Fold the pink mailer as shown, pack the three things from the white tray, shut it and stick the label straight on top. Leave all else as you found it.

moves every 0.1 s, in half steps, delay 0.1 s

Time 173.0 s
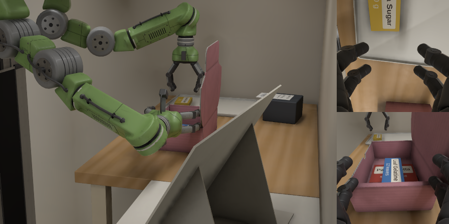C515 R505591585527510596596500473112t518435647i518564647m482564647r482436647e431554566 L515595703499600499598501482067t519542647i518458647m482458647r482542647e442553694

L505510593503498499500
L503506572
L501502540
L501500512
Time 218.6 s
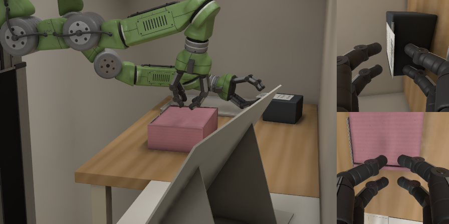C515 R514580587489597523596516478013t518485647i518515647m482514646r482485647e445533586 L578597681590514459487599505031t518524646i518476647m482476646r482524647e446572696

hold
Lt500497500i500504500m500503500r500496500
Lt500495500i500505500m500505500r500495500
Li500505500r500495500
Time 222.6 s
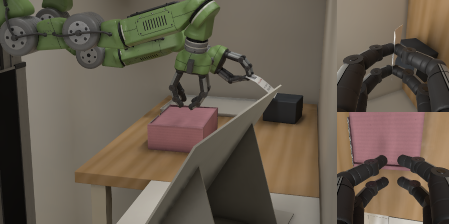C515 R513580587489597523596516479013t518485647i518515647m482514646r482485647e445533586 L564575657586542473460591512000t518507646i518496646m482494646r482505646e435563689

L433484417505494513500
L420492422
L414498426
L411500427
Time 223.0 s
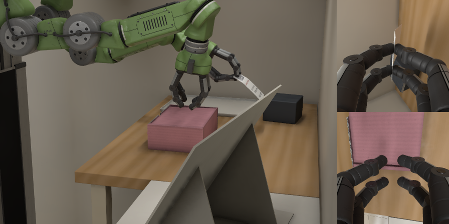C515 R514580587489597523596516479013t518485647i518515647m482514646r482485647e445533586 L550572639584550478452587513000t518507646i518496646m482494646r482505646e430559685

L408504432498500499500
L406506437497500496500
L402510445499500493500
L396516453498500490500
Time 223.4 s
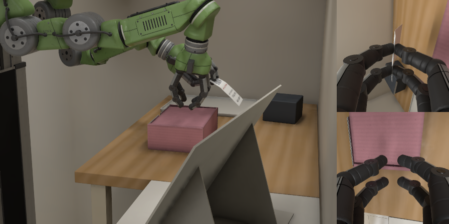C515 R513580587489597523596516479013t518485647i518515647m482514646r482485647e445533586 L531573625585548478454588512000t518507646i518496646m482494646r482505646e421561687

L394518458496500489500
L393518460496500489500
L400524464496500489500i500519490r500484492
L413532468495500487500
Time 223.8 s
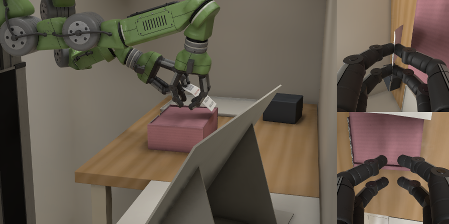C515 R513580587489597523596516479013t518485647i518515647m482514646r482485647e445533586 L508576615589540478461591510000t518507646i518496646m482494646r482505646e415563694

L441540479495500487500
L471546491497500488500
L490536498497500492500
hold
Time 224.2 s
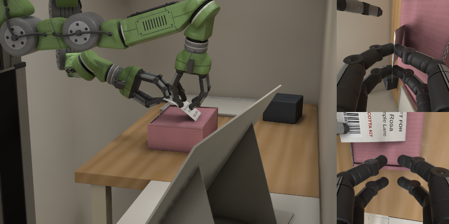C515 R514580587489597523596516479013t518485647i518515647m482514646r482485647e446533586 L499584611592531477470595508000t518507646i518496646m482494646r482505646e414566698

hold
hold
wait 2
L502502501
hold
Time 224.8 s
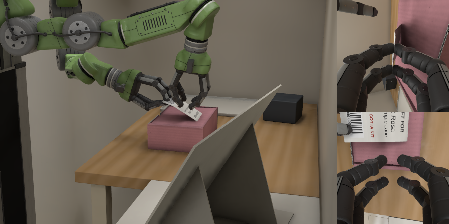C515 R513580587489597523596516479013t518485647i518515647m482514646r482485647e445533586 L498585611592531477470595507000t518507646i518496646m482494646r482505646e414567698

hold
L499498502
hold
hold
R499502515496500498500 L497502501500502500500
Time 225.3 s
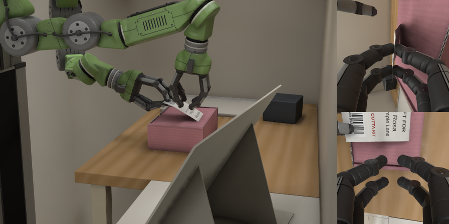C515 R513580587489597523596516479013t518485647i518515647m482514646r482485647e445533586 L499585612592531477470595507000t518507646i518496646m482494646r482505646e414567698

R504504537488500497500 L496506503500504500500
R506508552482500496500e495502538 L498510504500504500500e497502505
R507508559479502497500e496498540 L498514504
R506508556480502495500e499502539 L498518504500502500500
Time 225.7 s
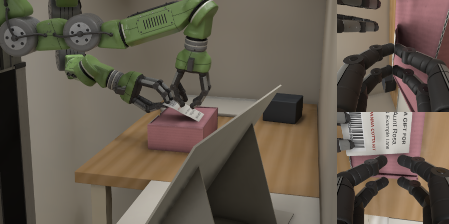C515 R515582594491599514597512477013t518485647i518515647m482514646r482485647e445534591 L499587612592531475470595508000t518507646i518496646m482494646r482505646e413567699

R507510554482500496500 L497520501
R506518547486500498500 L498514499
R506530538490500498500
R504528524
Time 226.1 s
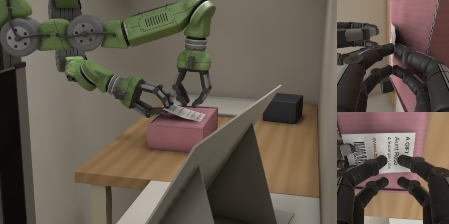C515 R516585605493600502597507475013t518485647i518515647m482514646r482485647e444535599 L499590612591531474470595508000t518507646i518496646m482494646r482505646e413568700

hold
hold
R497500501
R497500501
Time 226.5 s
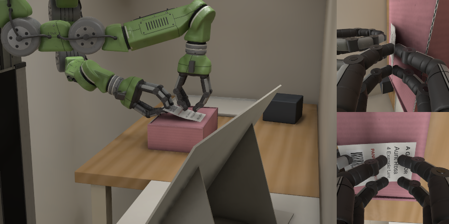C515 R517588607494600501597506475013t518485647i518515647m482514646r482485647e445537601 L499590612591531474470595508000t518507646i518496646m482494646r482505646e413568700

R497502501
R498512499 L498500499498498499500
R498522499
R498524499 L498498499501498498500
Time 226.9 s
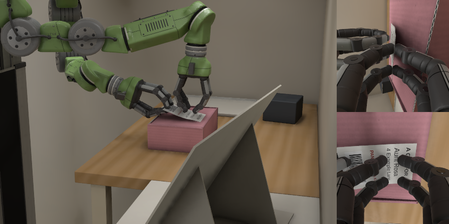C515 R517590607494600501597506475013t518485647i518515647m482514646r482485647e444538601 L499590612592531475470595507000t518507646i518496646m482494646r482505646e413568699

R497522501 L497498501
R497518501
R496518500t500499500
R496520500
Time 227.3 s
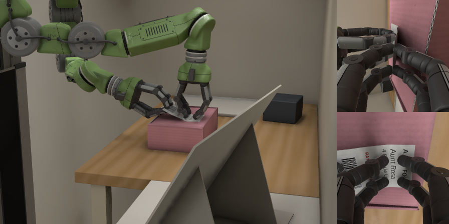C515 R517594607494600502597506475011t518487646i518515647m482514646r482486647e444540600 L499590612592530475471595508000t518507646i518496646m482494646r482506646e413569699

R496522500t500497501 Li500520489m500518490
R494526499
R493526501t500496501i500502501m500502501
R493526501t500495502m500503502r500498501
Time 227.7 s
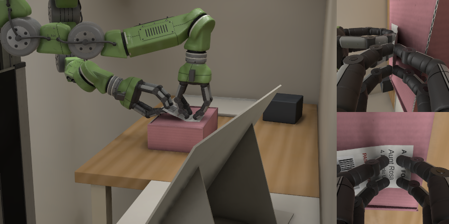C515 R518594607496600502597505475008t518488645i518513645m482512645r482487646e444541600 L499590612592530475471595508000t518507646i518496646m482494646r482506646e413569699

Ri500503502m500504502r500497501
R491526500i500504502
Rt500494503m500505503r500496501
Ri500505503m500506503 Lt500492496i500514493m500513494r500488495
Ri500506503 L501496498502500505500t500498499i500504498m500504498r500496499
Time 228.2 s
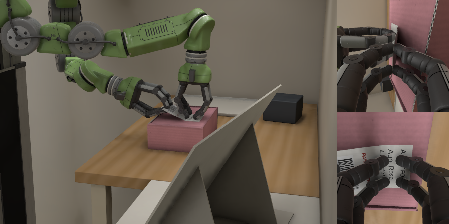C515 R518594607496600502597505475008t518487645i518512645m482512645r482487646e445541600 L499590612592530475471595508000t518507646i518496646m482494646r482506646e413569699

Rt500493503m500507503 L503492499503500508500t500501500i500499500m500499500r500501500
Rt500493503i500507503m500508503r500496501 L504492497503500508500t500501500i500499500m500499500r500501500
Rt500492503m500508504r500496502 L504492497503500508500t500502500i500498500m500498500r500502500
Rt500492503i500508503m500509504r500496502 L504492497502500510500t500502500i500498500m500498500r500502500
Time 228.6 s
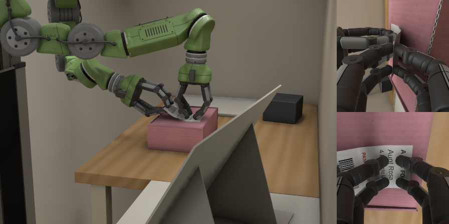C515 R518594607496600502597504475008t518487646i518512645m482512645r482486646e444541600 L499589612591535476466594509000t518509646i518494647m482493646r482508647e414568698

Ri500509504m500510504r500496502 L505492498502500510500t500506500i500492500m500494500r500507499
Rt500492503i500510504 L505492498502500510500t501513500i500486500m500488500r500513499
Rm500511505 L503494499503500508500t501516499i500486500m500487500r500516498
Ri500511504m500512505 L500496500502500505500t501514499r500513498
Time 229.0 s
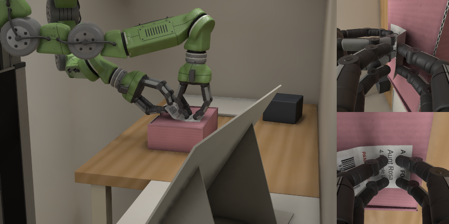C515 R518594607496600501597504475009t518486646i518512645m482512645r482486646e444541600 L500588611588541476460591510012t518516647i518488647m482487646r482516647e414567696

Rr500496502 L497498501t500509499r500508498
Ri500512504m500513505 L496498500t500502500i500502500m500499501r500501499
Ri500513504m500514505 L495498502t500497500r500496500
L493498501t500495501r500495501
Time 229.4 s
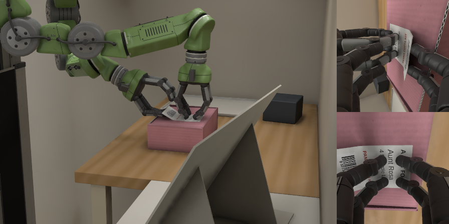C515 R518594607496600501597505475011t518484647i518512646m482512646r482485647e445541600 L500588611587543477458590511036t518531646i518479647m482481646r482530646e414566696

Rt501495502i500514505m500515505r500496501 L493498501r500495500
L492498503t500496500m500501500
Ri500514505m500516505 L492498503r500496499
Rt500496501i500515505r500497501 L490498502i500501500m500502500r500495499
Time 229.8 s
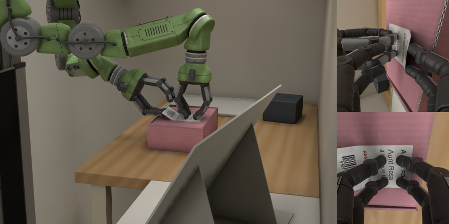C515 R518594607496600501597505475012t519484648i518512646m482512646r482484647e444541600 L499588612587543477458590511030t518528647i518482646m482480647r482528647e414566696

Rm500517505 L490498502t500497499
Ri500516504r500498500 L490498502
Rt500498500m500518505 L488498503t500497499i500501500
Ri500517505r500499500 L488496503m500501500
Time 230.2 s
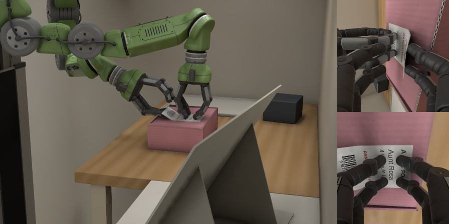C515 R518594607496600501597505475013t519483648i518512646m482512646r482484647e444541600 L498588612587543477458590511028t518527647i518482646m482482646r482526648e414566697

Rm500519505 L488496503
Rt500499500i500518505 L488496503
Rm500520505r500501500 L488498503
Rt500501500 L489498504t500499500i500495500m500496500
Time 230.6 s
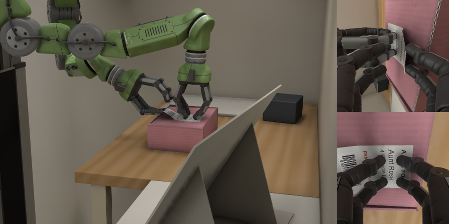C515 R518594607496600501597504475015t519483647i518513646m482513646r482483647e444541601 L497588612587543476458590511025t518525647i518483646m482483646r482527648e414566698

Rt500503500i500516505m500519505r500502500 L496502500t500498500m500494500
Rm500517505 L498502499i500495500m500495500
Ri500514505 L498504499
L497502501
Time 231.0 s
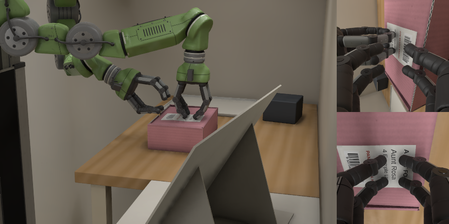C515 R517594607496600501597504475015t519485647i518516646m482516646r482485647e444541601 L495587613587543477458590511028t518523646i518479646m482478646r482523646e413566699

Ri500514505 L497502501
Ri500514505
Rm500516506
Ri500513505
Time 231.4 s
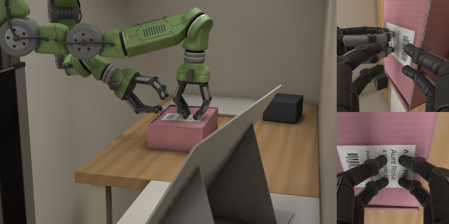C515 R517594607497600501597504475014t519485647i518516647m482515647r482485647e444541601 L494587613587543477458590511029t518523646i518478646m482478647r482523646e413566699

hold
Rm500516505
L503502499
Ri500513504 L505504498
L508506497
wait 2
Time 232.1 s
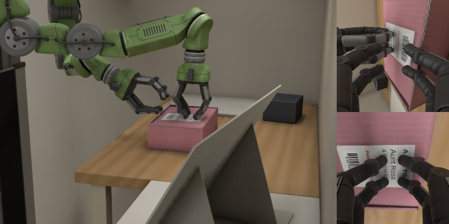C515 R517594607497600501597504475014t519485647i518515647m482515647r482485647e444541601 L494588613587543477458590511029t518523646i518477646m482478647r482523646e413566699

hold
R496528498m500516504 L501482507t500506500i500494500m500494500r500506500
R496526498 L502464519499498502500t500511500i500488500m500488500r500511500
R496524498 L513464537501492512500t500516500i500484500m500484500r500516500
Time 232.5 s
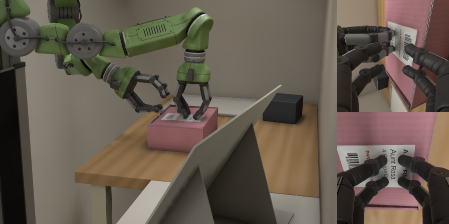C515 R517594607496600501597504475014t519485647i518515647m482515647r482485647e444541601 L494585614587543477458590511035t518526647i518475647m482475647r482525647e413566700

R496520498i500512504 L524476556505486522500t500513500i500486500m500486500r500514500
R496516498 L533480565508482530500r500509500
R498512499i500511503 L536484568509482533500i500496500
R498508499m500514503 L540486565508484535500
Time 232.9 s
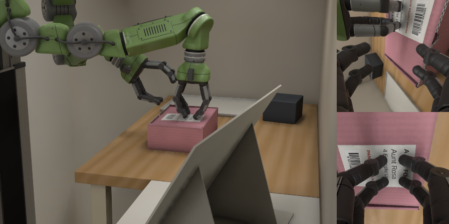C515 R517594607496600501597504475015t519485647i518516648m482517648r482485647e444541601 L499580627580558487443581508064t518540647i518460647m482460647r482540647e412562700

R498502499m500513503 L544488565507488537500
R499496497i500508502e503500499 L550490563507494537500e522470464
R498490499500500500500t500498500i500507501m500509502r500498500 L555490562507498537500
R492486503496502489500i500501499m500505500 L556490560504500537500e557480454
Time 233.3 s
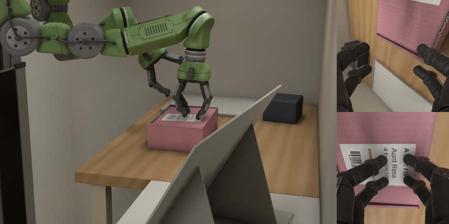C515 R517593607495600501597506475023t519485647i518524650m482526650r482485647e444541601 L508579641563578494423563507065t518541647i518459647m482459647r482541647e414557694

R480482506495502482500i500494498m500494498 L555490562504502537500
R454484513495500487500i500492497m500489496 L554488563504502537500e589478462
R436488518498500495500i500493498m500489497 L553490561504502537500
R441506516 L547494551505502531500e587470479
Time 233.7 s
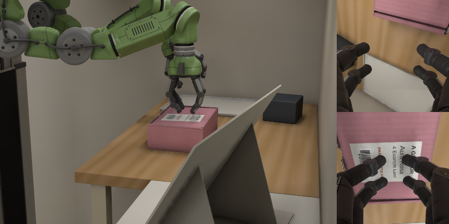C515 R511589609504600499597495475020t519483647i518520648m482521648r482483647e436545601 L519577654539592496408539510065t518541647i518459647m482459647r482541647e428552686

R462520511 L537494540504502524500e571478491
R480526504 L520496523502500514500
R493524501
R496520500
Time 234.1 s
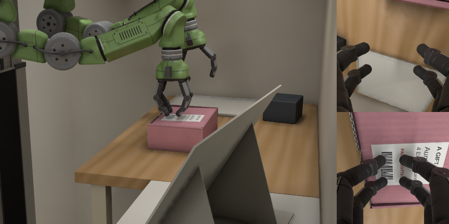C515 R504593611504600499597496474018t519483647i518517647m482517647r482483647e427548601 L526577662524597497404524511065t518541647i518459647m482459647r482541647e443547684

R496514500t500498500i500501500m500502500r500498500
R496504500t500495500i500504500m500504500r500494500
R498496499t500493500i500505500r500493500
R498482499t500493500m500503500r500493500
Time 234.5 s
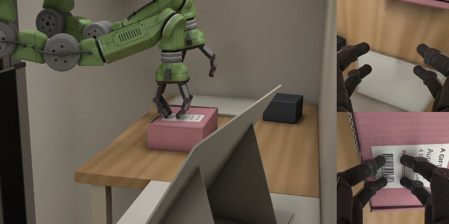C515 R504594611504600499597496474021t519481647i518519647m482519647r482482646e427549601 L525576662524597497404524511065t518541647i518459647m482459647r482541647e443547684

R499468497t500497500m500502500r500497500
R494460484504500500500t500495500i500506500m500507500r500494500
R489456466509500500500t500498500i500503500m500504500r500498500
R486450447511500501500t500493500i500508500m500508500r500493500
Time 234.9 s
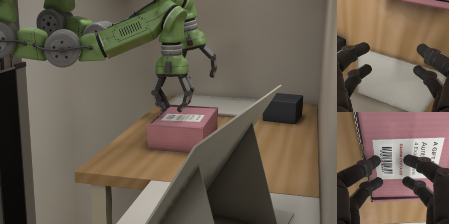C515 R504588608504600501597496474033t519475647i518524647m482524647r482475647e427546601 L525577662524597497404524511065t518541647i518459647m482459647r482541647e443547684

R482448431513500502500t500490500i500511500m500511500r500489500
R478456421513500500500t500485500i500516500m500516500r500484500
R476470415512500499500t500483500i500518500m500518500r500482500
R473478412509500500500
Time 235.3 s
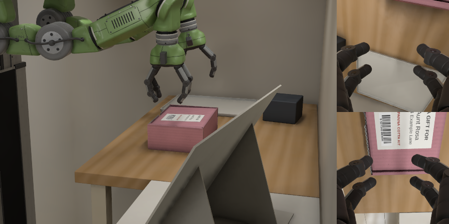C515 R500578594504599510597498474059t519462647i518537647m482537647r482463647e425540595 L525577662524597497404524511065t518541647i518459647m482459647r482541647e443547684

R471482411507500499500
R474486424505500498500e492494470
R481490442504500500500e500498478
R489492468
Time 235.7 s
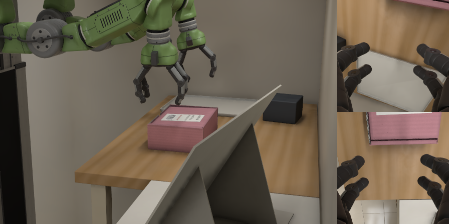C515 R496575577505599516597499474078t519453647i518547647m482547647r482453647e422538588 L525577662524597497404524511065t518541647i518459647m482459647r482541647e443547684

R496496489500500500500
hold
hold
hold
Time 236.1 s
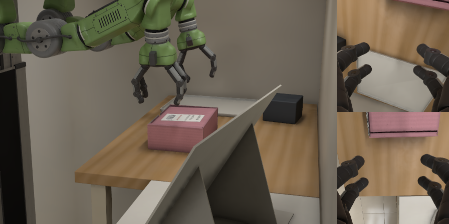C515 R495574574505598517597499474078t519453647i518547647m482547647r482453647e422538586 L525577662524597497404524511065t518541647i518459647m482459647r482541647e443547684

hold
L497498501
L495496502
hold
L495498502
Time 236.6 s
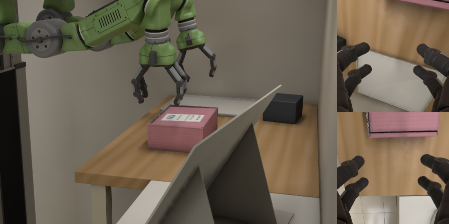C515 R495574574505598516597499474078t519453647i518547647m482547647r482453647e422538586 L525576662524597497404524511065t518541647i518459647m482459647r482541647e442547684

hold
hold
hold
hold
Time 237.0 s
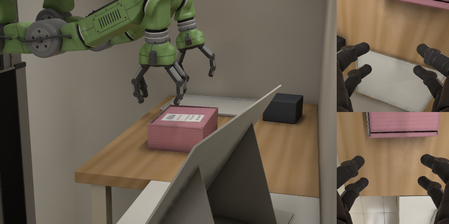C515 R495574574505598516597499474078t519453647i518547647m482547647r482453647e422538586 L525576662524597497404524511065t518541647i518459647m482459647r482541647e442547684

hold
hold
hold
hold
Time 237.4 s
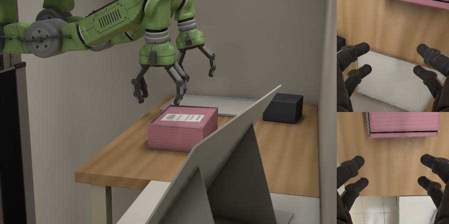C515 R495574574505598516597499474078t519453647i518547647m482547647r482453647e422538586 L525576662524597497404524511065t518541647i518459647m482459647r482541647e442547684

hold
hold
hold
hold
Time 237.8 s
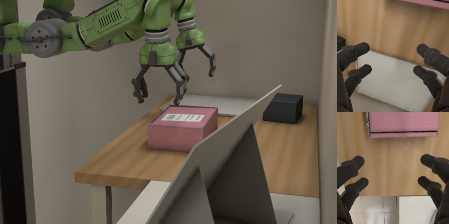C515 R495574574505598516597499474078t519453647i518547647m482547647r482453647e422538586 L525576662524597497404524511065t518541647i518459647m482459647r482541647e442547684

done
